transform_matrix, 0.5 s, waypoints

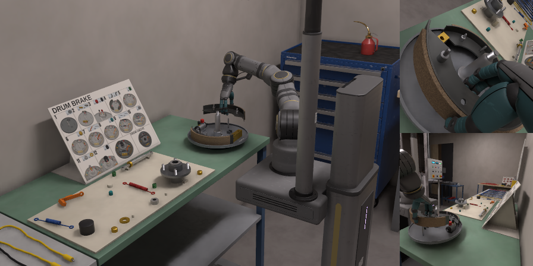R 471 -240 971, -4 -14 -99, -4 99 -13, 34, tips 13 16 104, 20 64 105, 5 61 105. Base. Camera -597 1422 1689, 55 -74 -38, -81 -58 -3
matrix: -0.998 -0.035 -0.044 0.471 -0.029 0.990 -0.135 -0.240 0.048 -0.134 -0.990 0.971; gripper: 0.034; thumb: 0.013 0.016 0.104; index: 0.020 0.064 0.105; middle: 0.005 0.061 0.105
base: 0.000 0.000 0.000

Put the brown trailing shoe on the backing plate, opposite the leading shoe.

matrix: -0.998 -0.035 -0.044 0.470 -0.029 0.991 -0.134 -0.240 0.048 -0.133 -0.990 0.943; gripper: 0.015; thumb: 0.015 0.030 0.101; index: 0.019 0.054 0.104; middle: 0.004 0.056 0.104
